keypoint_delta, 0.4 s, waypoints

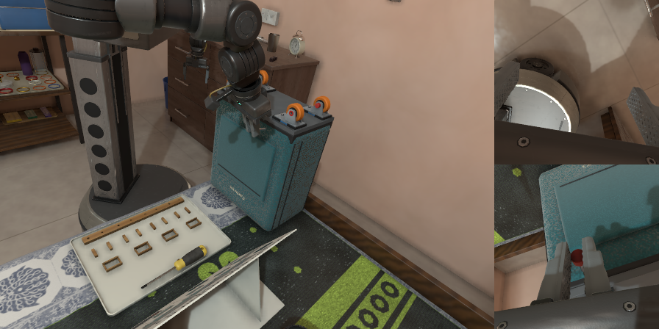R 64 335 666, 26 91 34, -63 -11 77, 13. L -212 544 1609, 0 100 -1, 100 0 -3, 110. Base. Camera 1217, 8 55 83, 99 -15 0

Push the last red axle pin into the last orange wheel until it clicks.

R538469511524483515539491493 L500500500 B500500500
